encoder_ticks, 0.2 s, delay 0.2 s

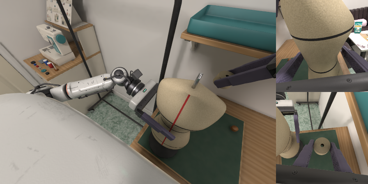R joints 120 40 -100 107 -70 59 -6, 483 -41 369, 28 47 -83, 93 -34 12, 47. L joints 23 51 -36 120 -64 53 -62, 350 22 245, -4 -96 -26, -100 5 0, 114. Torso joints 401. Base. Camera 135 43 587, 55 36 -75, 55 -83 0
3408,2507,906,3267,1254,2720,1981,47,2309,2627,1641,3415,1320,2652,1341,114,401,0,0,2048

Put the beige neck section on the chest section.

3418,2386,1056,3103,1491,2961,1694,35,2309,2628,1641,3416,1320,2652,1341,114,401,0,0,2048
